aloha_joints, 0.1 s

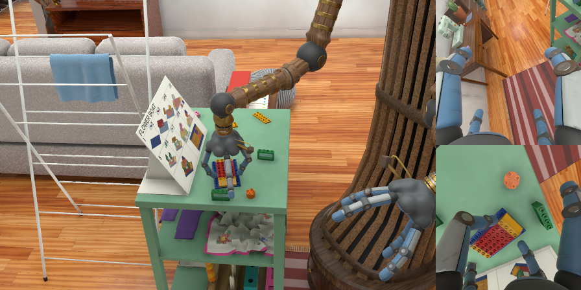R joints -4 16 -7 75 1 -91 32, 637 -154 813, 0 -1 -100, 94 -35 0, 71, tips 0 -45 179, 134 0 167, 0 45 178, -135 0 166. L joints 20 3 28 109 43 -90 36, 589 491 1042, 71 -27 -65, -29 -95 8, 195, tips 0 110 179, 110 0 179, 0 -110 179, -110 0 179. Torso joints 566. Base. Camera 1195 1073 1869, -33 -75 -57, -90 44 -7
[0.344, 0.055, 0.490, 1.903, 0.759, -1.568, 0.632, 1.00, 0.000, 0.110, 0.179, 0.110, 0.000, 0.179, 0.000, -0.110, 0.179, -0.110, 0.000, 0.179, -0.077, 0.272, -0.129, 1.312, 0.021, -1.590, 0.562, 0.36, 0.000, -0.045, 0.179, 0.134, 0.000, 0.167, 0.000, 0.045, 0.178, -0.135, 0.000, 0.166, 0.566, 0.000, 0.000, 0.000]

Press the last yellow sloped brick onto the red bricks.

[0.344, 0.056, 0.490, 1.902, 0.758, -1.567, 0.631, 1.00, 0.000, 0.110, 0.179, 0.110, 0.000, 0.179, 0.000, -0.110, 0.179, -0.110, 0.000, 0.179, -0.075, 0.268, -0.124, 1.317, 0.031, -1.585, 0.566, 0.37, 0.000, -0.046, 0.179, 0.144, 0.000, 0.160, 0.000, 0.046, 0.178, -0.145, 0.000, 0.158, 0.566, 0.000, 0.000, 0.000]
